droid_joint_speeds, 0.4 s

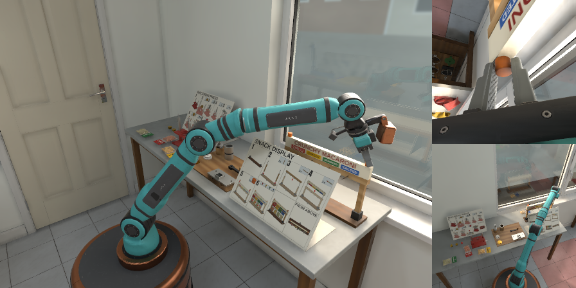R joints 31 31 47 0 76 0, 899 -499 271, 37 -22 -90, 51 86 0, 19. Base. Camera 98 -1203 779, 27 87 -42, 95 -31 -2

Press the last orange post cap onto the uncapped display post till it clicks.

[0.00, -0.01, 0.01, 0.00, -0.01, 0.00, 0.61, 0.000, 0.000, 0.000]
